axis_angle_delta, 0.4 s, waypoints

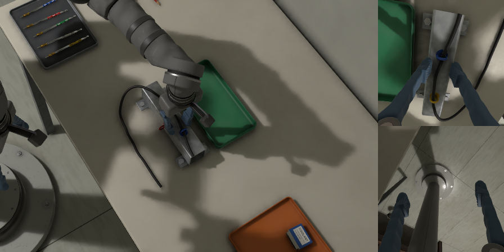R 399 -115 1089, 0 0 -100, 11 -99 0, 124. L 691 173 869, 0 0 -100, -65 -76 0, 35. Camera 828 -495 2252, -7 43 -90, 96 29 6

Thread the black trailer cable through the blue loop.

right position: 0.0 0.0 0.0
left position: -0.1 0.1 1.5; rotation: 0.02 -0.46 0.89 0.1; gripper: 4.6
